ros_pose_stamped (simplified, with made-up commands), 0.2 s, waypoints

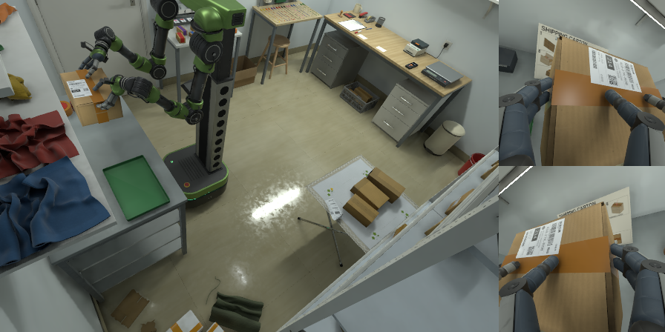R 570 -95 433, 76 33 -56, 13 -92 -37, 77, tips 0 -44 145, 12 48 146, -12 52 146. L 568 94 433, 77 -33 -55, -13 -92 36, 78, tips 0 44 145, 12 -49 147, -12 -53 146. Base. Camera 716 1268 1333, -46 -43 -77, -80 57 16
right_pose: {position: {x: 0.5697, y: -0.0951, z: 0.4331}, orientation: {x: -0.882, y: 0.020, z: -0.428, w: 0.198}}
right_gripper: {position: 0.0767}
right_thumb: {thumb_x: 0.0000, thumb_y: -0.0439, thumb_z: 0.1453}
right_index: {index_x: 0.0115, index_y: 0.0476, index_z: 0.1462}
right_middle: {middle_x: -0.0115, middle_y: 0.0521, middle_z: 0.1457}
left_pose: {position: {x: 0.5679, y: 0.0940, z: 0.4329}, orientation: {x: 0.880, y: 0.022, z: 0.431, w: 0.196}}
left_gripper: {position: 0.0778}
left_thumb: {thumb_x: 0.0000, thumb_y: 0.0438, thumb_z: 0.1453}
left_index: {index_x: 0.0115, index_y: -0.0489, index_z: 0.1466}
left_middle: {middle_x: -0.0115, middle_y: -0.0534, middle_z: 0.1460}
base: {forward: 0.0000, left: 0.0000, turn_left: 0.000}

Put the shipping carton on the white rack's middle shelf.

right_pose: {position: {x: 0.5688, y: -0.0884, z: 0.4346}, orientation: {x: -0.881, y: 0.019, z: -0.426, w: 0.205}}
right_gripper: {position: 0.0607}
right_thumb: {thumb_x: 0.0000, thumb_y: -0.0446, thumb_z: 0.1459}
right_index: {index_x: 0.0115, index_y: 0.0279, index_z: 0.1452}
right_middle: {middle_x: -0.0115, middle_y: 0.0181, middle_z: 0.1427}
left_pose: {position: {x: 0.5675, y: 0.0880, z: 0.4339}, orientation: {x: 0.880, y: 0.018, z: 0.428, w: 0.206}}
left_gripper: {position: 0.0621}
left_thumb: {thumb_x: 0.0000, thumb_y: 0.0437, thumb_z: 0.1454}
left_index: {index_x: 0.0115, index_y: -0.0269, index_z: 0.1446}
left_middle: {middle_x: -0.0115, middle_y: -0.0184, middle_z: 0.1430}
